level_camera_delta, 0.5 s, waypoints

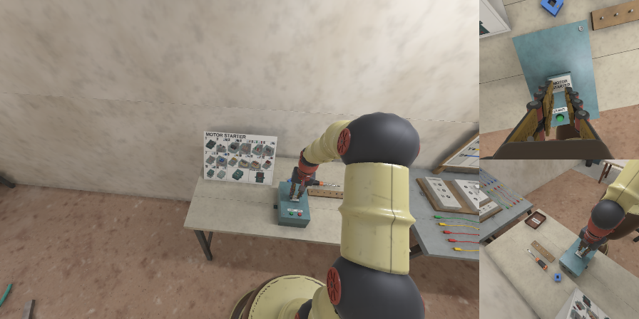R 276 816 495, 0 100 -1, 96 0 -28, 20. Base. Camera 972, 0 75 67, 100 0 0

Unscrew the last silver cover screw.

R536500551500636499500 B500501500
